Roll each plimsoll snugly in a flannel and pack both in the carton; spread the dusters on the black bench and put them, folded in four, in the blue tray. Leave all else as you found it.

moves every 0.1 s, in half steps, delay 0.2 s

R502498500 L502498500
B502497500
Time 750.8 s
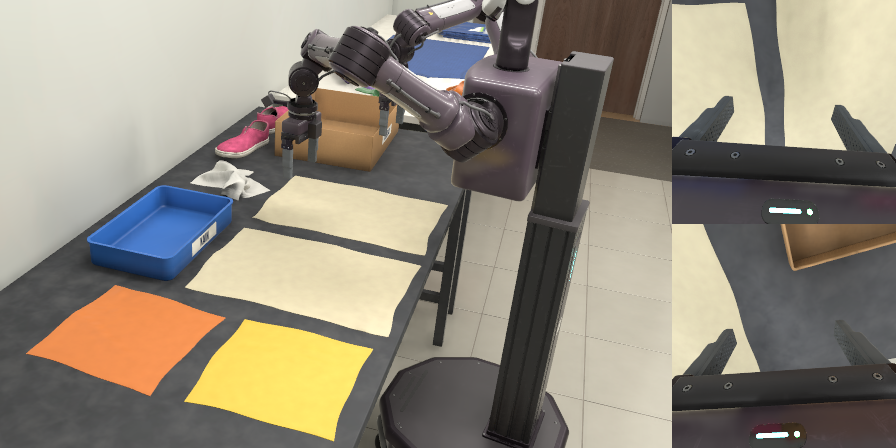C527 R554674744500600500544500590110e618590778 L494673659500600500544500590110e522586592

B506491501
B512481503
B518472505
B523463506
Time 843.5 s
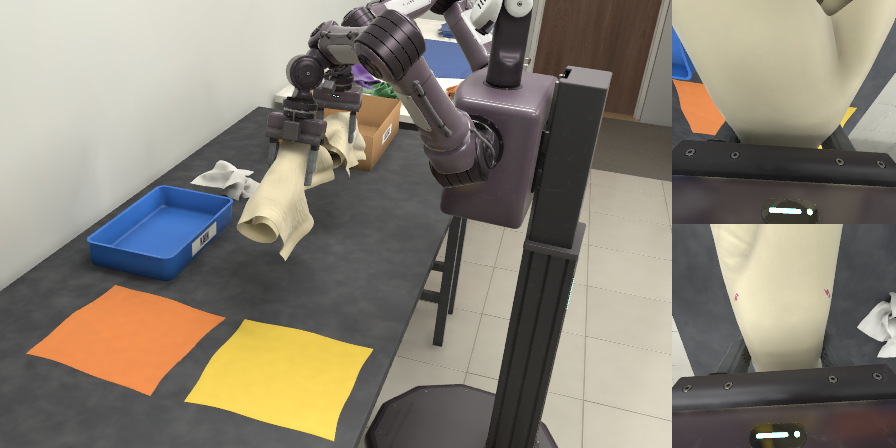C527 R514659675500600501402500518065e576575717 L490653597490597476597504474067e532571549

B502495499
B503494499
B503493498
B504492498
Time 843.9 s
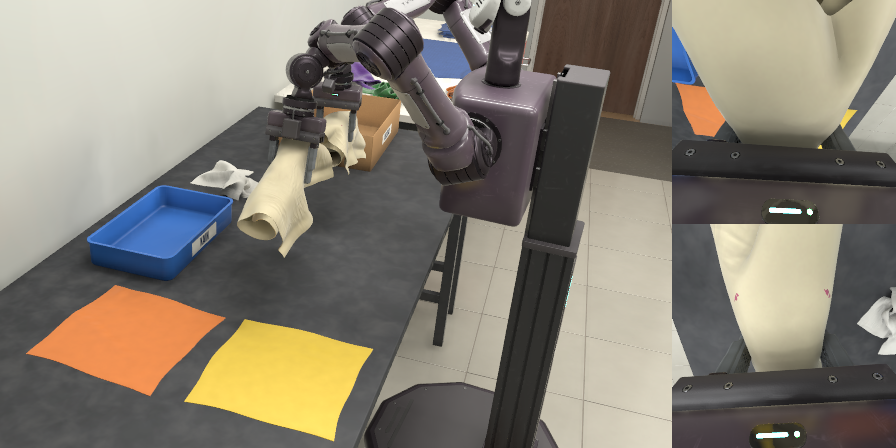C527 R514659678500600500402500519065e576575719 L490653600490597476597503474067e532571552

B504491498
B504491498
B504491498
B505491498
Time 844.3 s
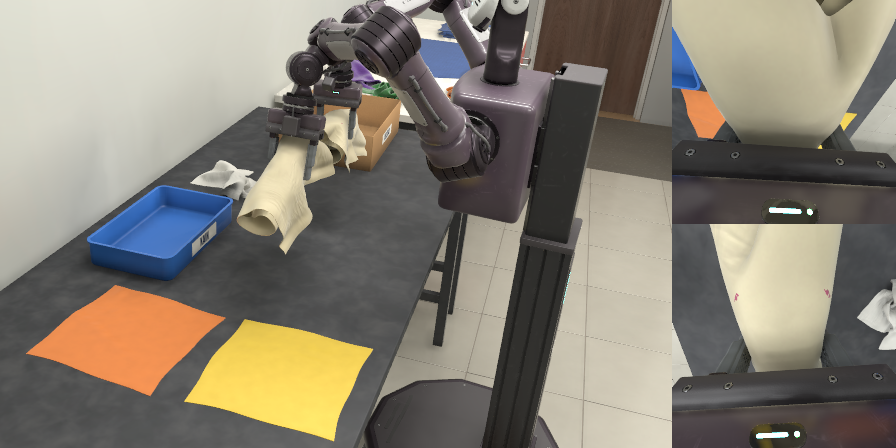C527 R514659682500600501402500519065e577575723 L490653604490597476596503474067e531571556

B505490497
B504491497
B504491498
B504491498
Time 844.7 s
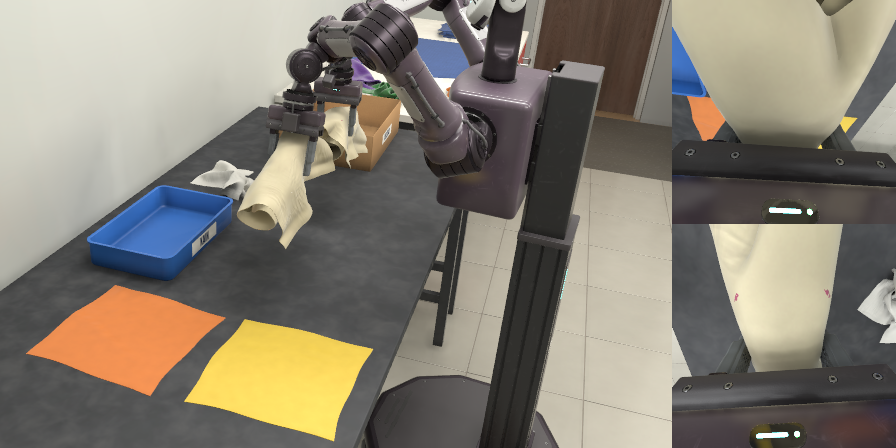C527 R514659688500600501402500520065e577575728 L489654610490597476596503473067e530571561

B504492498
B503493498
B503494499
B503494499
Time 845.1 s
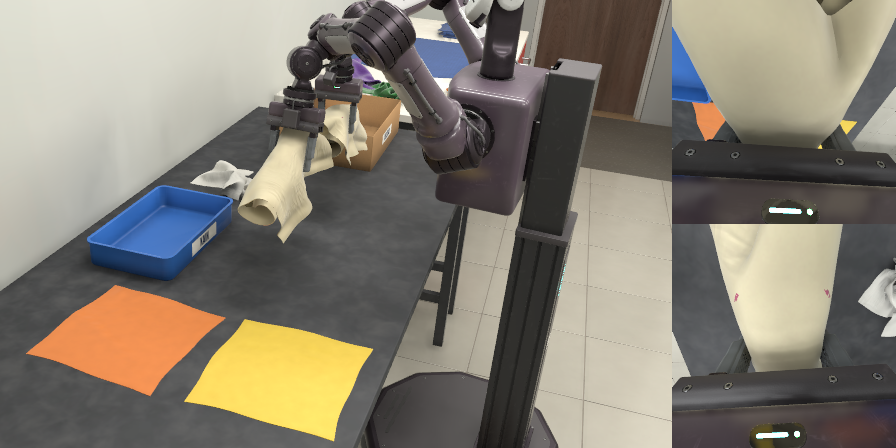C527 R514659693500600500402500521065e578575732 L489653615490597476596503472067e530571566

B502495499
B502496499
hold
B501499499
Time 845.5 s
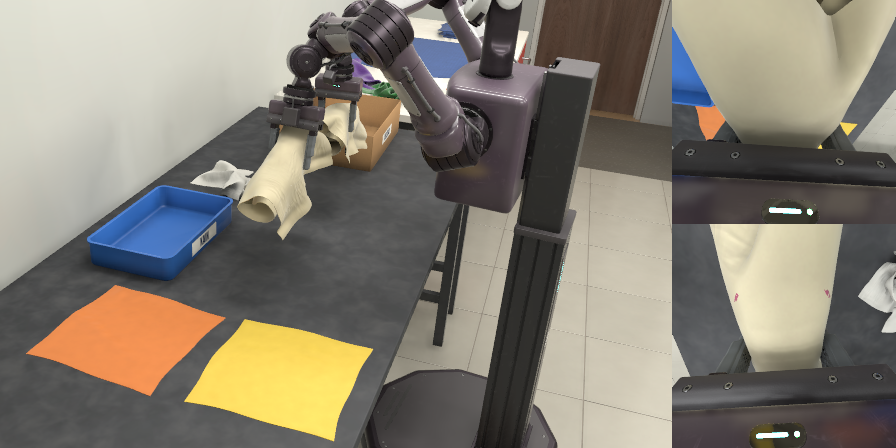C527 R514659695500600500402500521065e578575735 L489653618490597476596503472067e530571569

hold
B500499500
B501497500
B502496499
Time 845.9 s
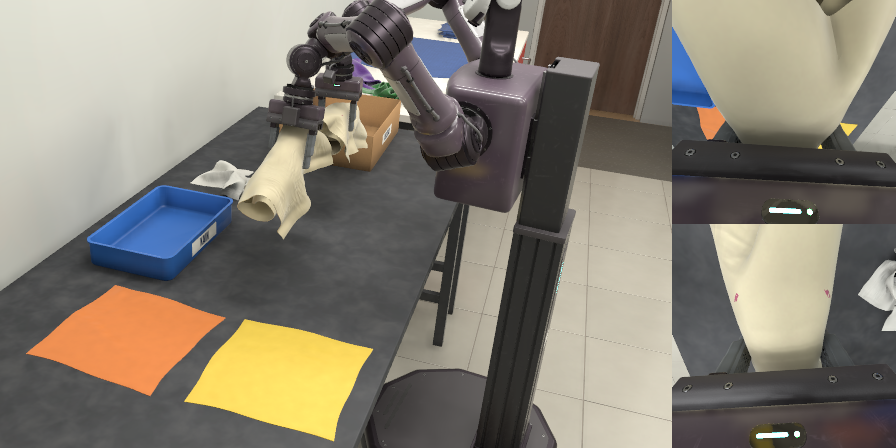C527 R514659696500600500402500521065e578575736 L489653619490597476596503472067e529571570

B502495499
B502494499
B503493498
B504492498
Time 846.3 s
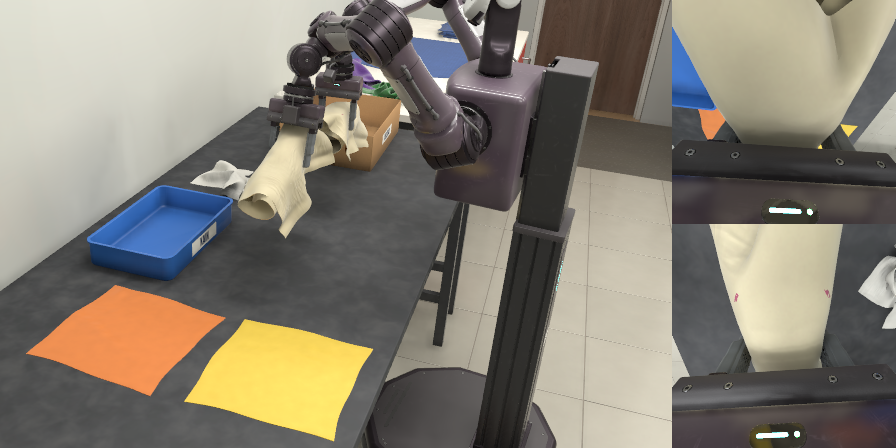C527 R514659698500600500402500521065e578575738 L489654621489597476596503471067e529571572

B504492498
B504491498
B504491498
B505491498
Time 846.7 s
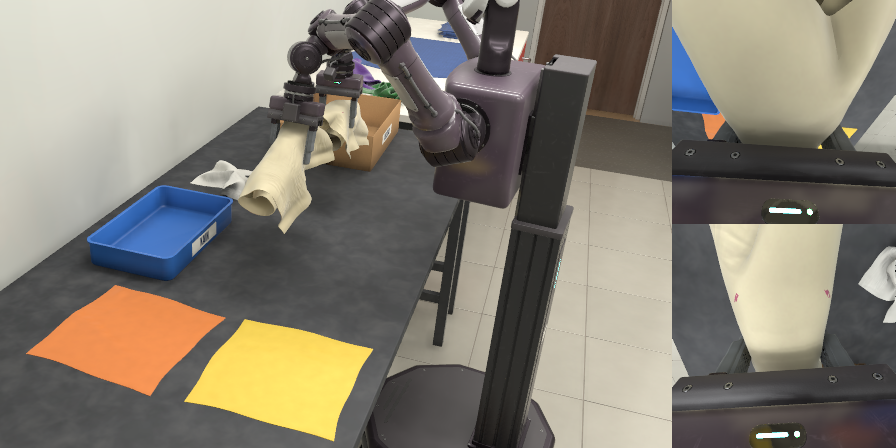C527 R515659703500600500402500522065e579575741 L489653625489597476596503471067e529571576

B505491498
B504491498
B503492498
B503492498
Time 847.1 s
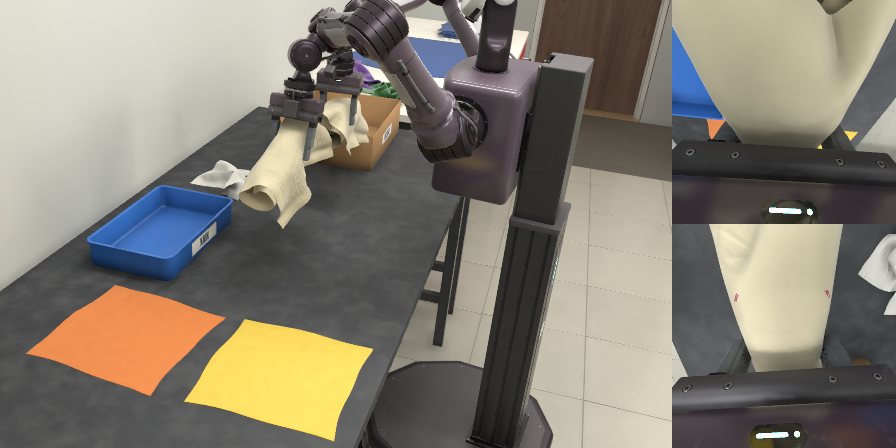C527 R515659708500600500403500522065e579575746 L488653631489597476595503470067e528571581

B503493498
B503494498
B503496499
B502497499
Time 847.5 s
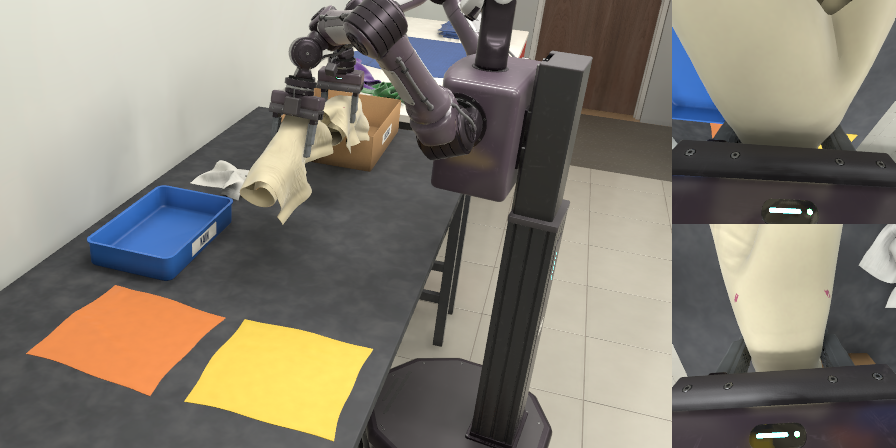C527 R516659712500600500403500523065e580575750 L489653635489597476595503470067e528571585

B501498499
hold
B500499500
B501498500
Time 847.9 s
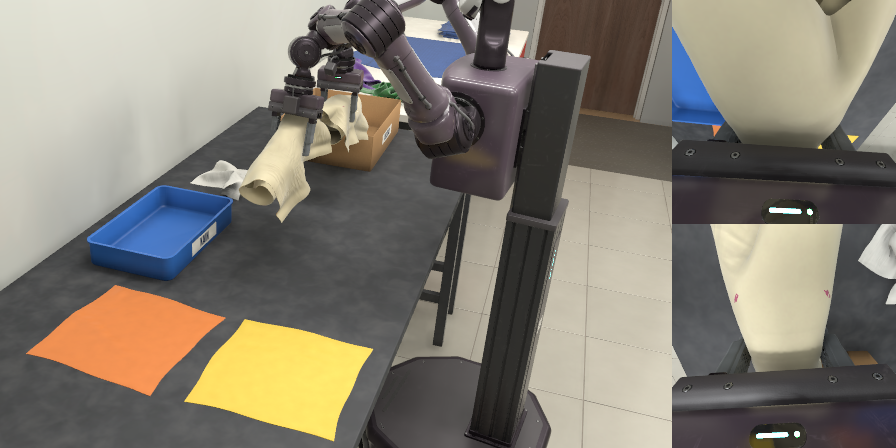C527 R515659714500600500403500523065e580575752 L488654637489597476595503469067e527571587

B502497500
B502496499
B502496498
B503495498
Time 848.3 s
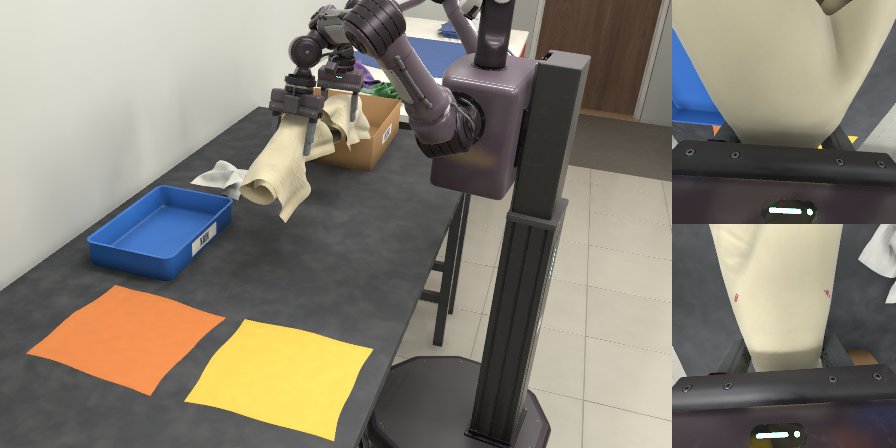C527 R516659715500600501403500523065e580575753 L488653638489597477595503469067e527571588

B504494499
B504492499
B504492498
B505492497
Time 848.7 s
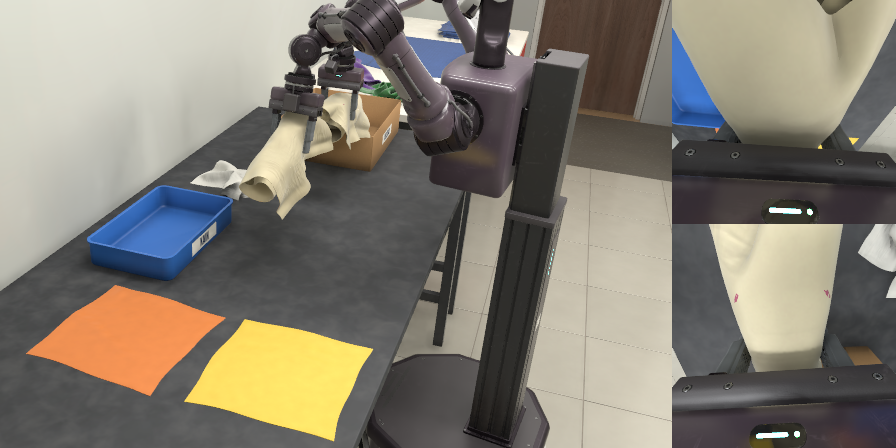C527 R516659718500600501403500524065e581575755 L488653641489597477595503469067e527571591

B505491497
B505491498
B505491498
B505491497
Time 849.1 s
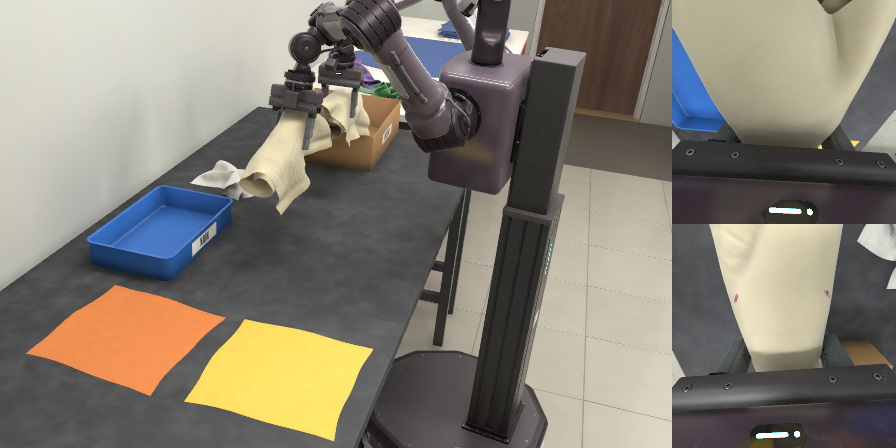C527 R516659723500600500403500525065e581575760 L487654647489597477595503468067e526571596

B505491497
B505491498
B504492498
B504493498
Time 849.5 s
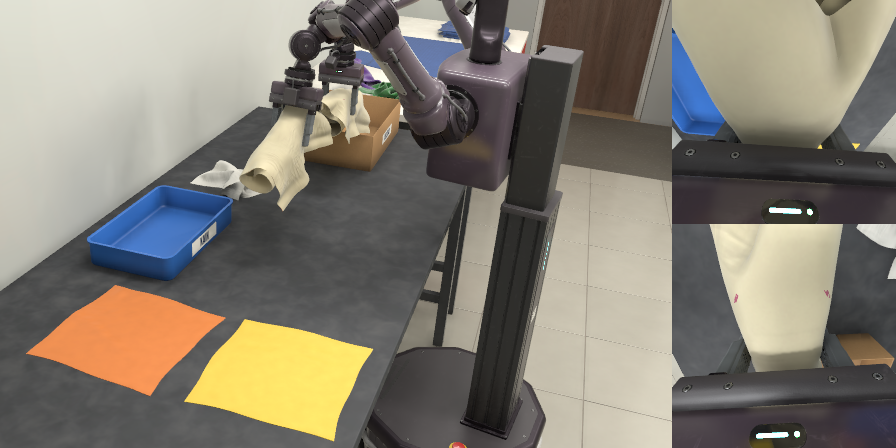C527 R516659728500600500403500525065e582575765 L487653652488597477594503467067e525571601

B504493498
B504494498
B503495499
B502496499
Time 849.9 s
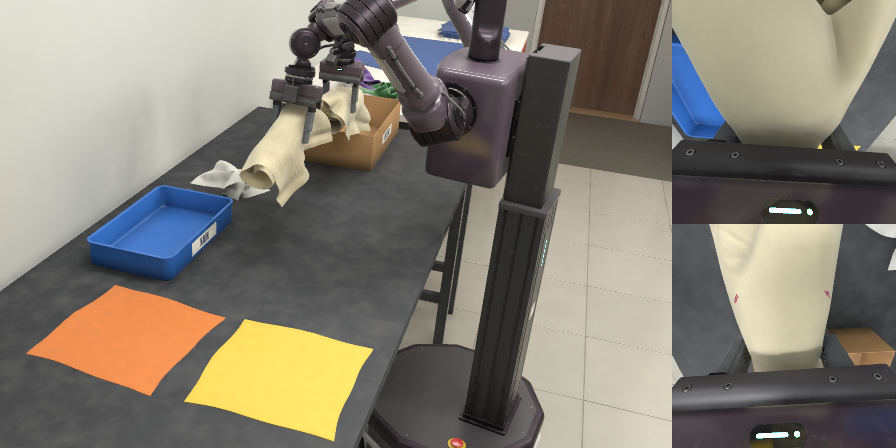C527 R516659733500600500403500526065e582575769 L487653656488597477594503467067e525571606

B501496499
B501498499
hold
B501499500
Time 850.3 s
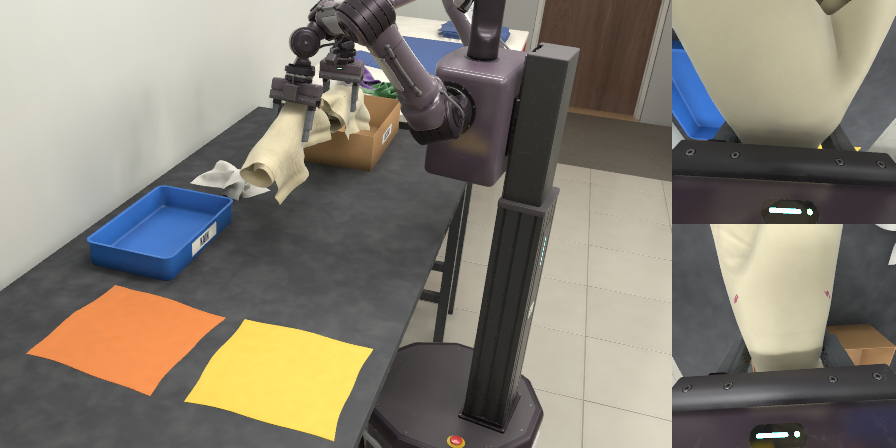C527 R517659735500600500404500526065e582575771 L487653659488597477594503466067e525571608

hold
B501498500
B502497499
B503495498
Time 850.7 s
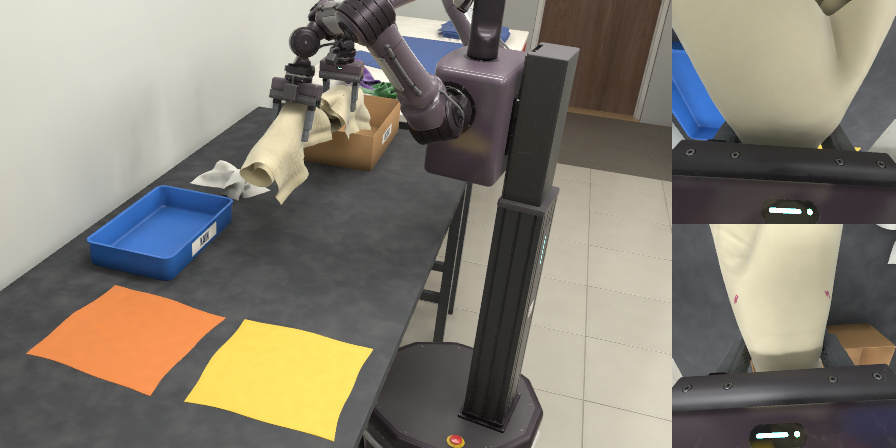C527 R516659735500600500404500526065e582575772 L487654659488597477594503466067e525571609

B503494498
B503493498
B504493498
B505492498
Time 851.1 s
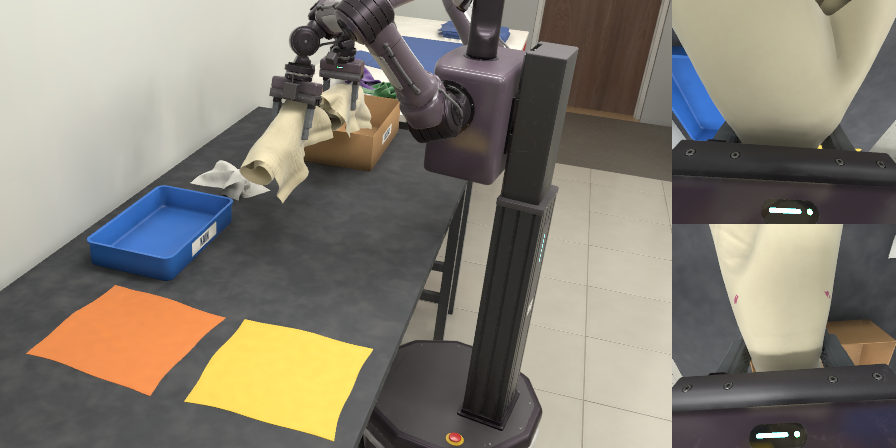C527 R517659738500600500404500527065e583575774 L486654663488597477594503466067e524571611

B505492498
B505491498
B505491498
B505491498
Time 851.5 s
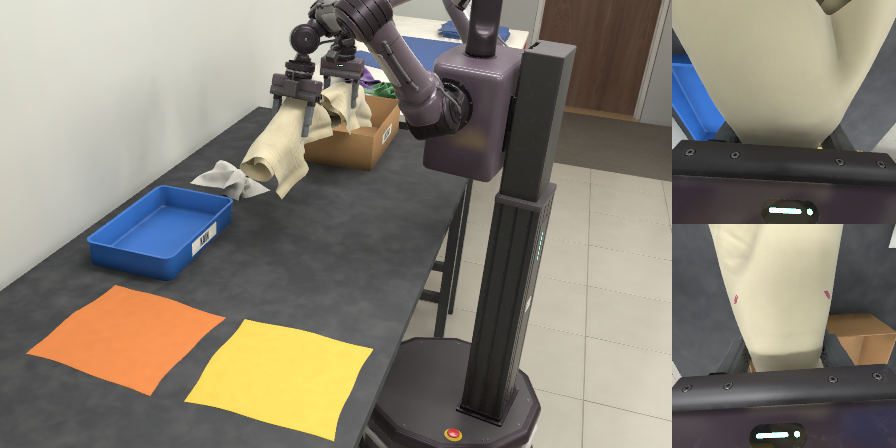C527 R517659743500600500404500527065e583575778 L486653667488597477594503465067e524571616

B505491497
B504491497
B504492498
B504492498
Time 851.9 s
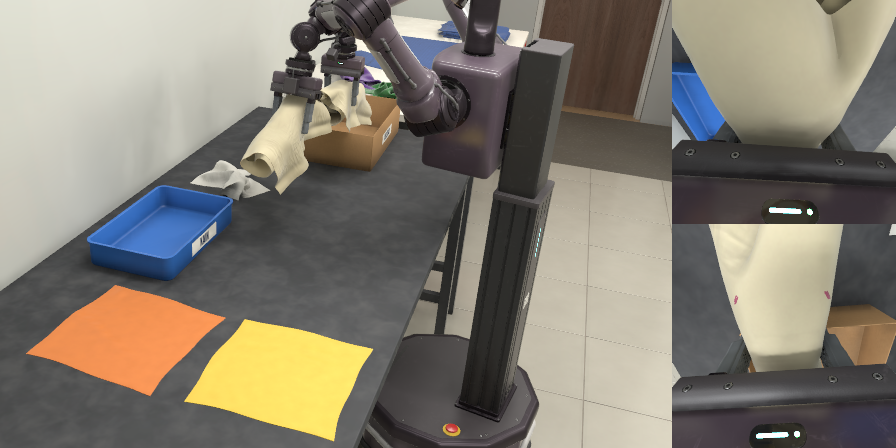C527 R517659748500600500404500528065e584575783 L486653673488597477593503465067e523571621

B504493498
B504494498
B504495498
B503495499
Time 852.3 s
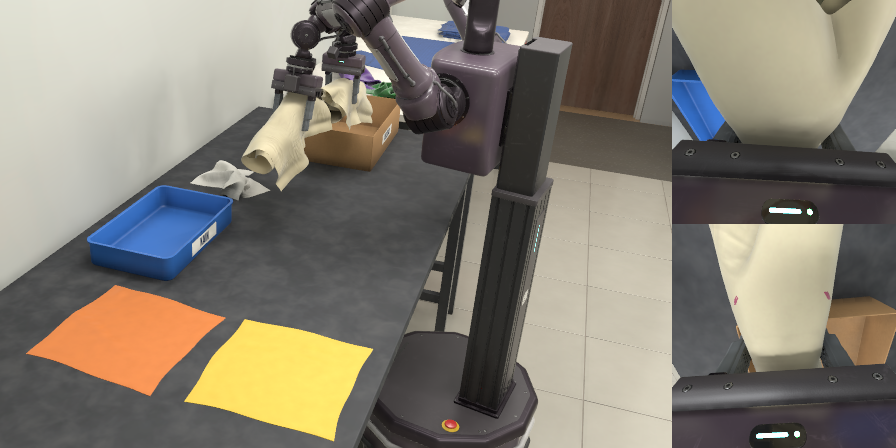C527 R518659753500600500404500529065e585575787 L486653677488597477593503464067e523571625

B502496499
hold
B500499500
hold
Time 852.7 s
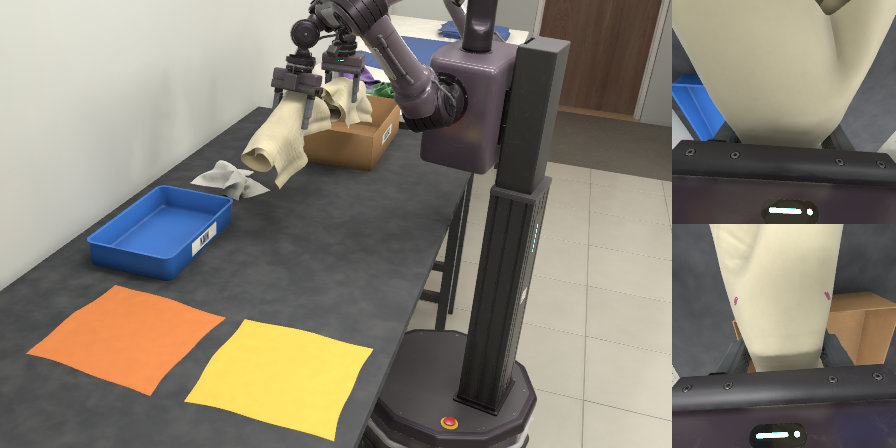C527 R518659755500600500404500529065e585575789 L486654680488597477593503464067e522571628

B501499500
B501498499
B502496499
B502495499
